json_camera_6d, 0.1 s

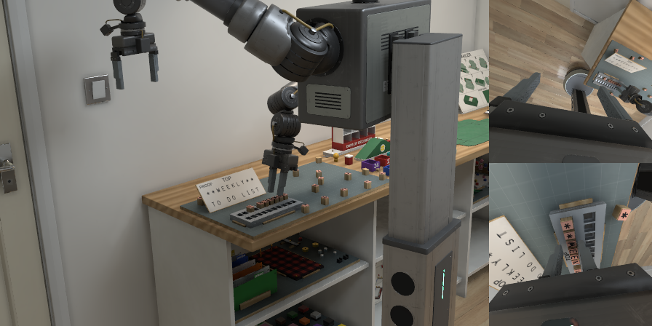R 98 86 2012, -15 98 14, 69 20 -70, 30. L -283 -217 1685, 4 95 30, 63 -26 74, 110. Base. Camera 750, -4 -95 -30
{"right": {"position": [0.098, 0.086, 2.012], "rotation": [0.709, 0.005, 0.705, 0.690, 0.200, -0.695], "gripper": 0.030}, "left": {"position": [-0.283, -0.217, 1.685], "rotation": [-0.778, -0.152, 0.609, 0.626, -0.257, 0.736], "gripper": 0.110}, "base": [0.000, 0.000, 0.000]}

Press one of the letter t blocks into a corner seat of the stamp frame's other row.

{"right": {"position": [0.117, 0.070, 2.041], "rotation": [0.482, -0.079, 0.873, 0.868, 0.179, -0.463], "gripper": 0.030}, "left": {"position": [-0.282, -0.217, 1.685], "rotation": [-0.778, -0.152, 0.609, 0.626, -0.257, 0.736], "gripper": 0.110}, "base": [0.000, 0.000, 0.000]}
